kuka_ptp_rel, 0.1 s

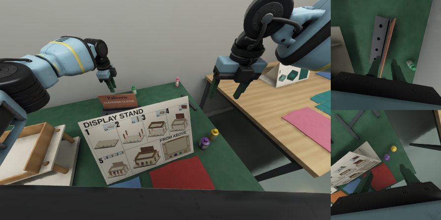R joints 124 42 -84 105 -76 102 -115, 456 -192 1129, 0 0 -100, 0 -100 0, 76. L joints 115 24 -103 40 102 -86 111, 666 310 994, 0 0 -100, 99 11 0, 30. Torso joints 458. Base. Camera 160 2 1373, 67 1 -74, 2 -100 0

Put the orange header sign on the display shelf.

L: PTP_REL {A1 -1.28, A2 -0.12, A3 0.20, A4 -0.33, A5 -0.43, A6 1.07, A7 -0.15}
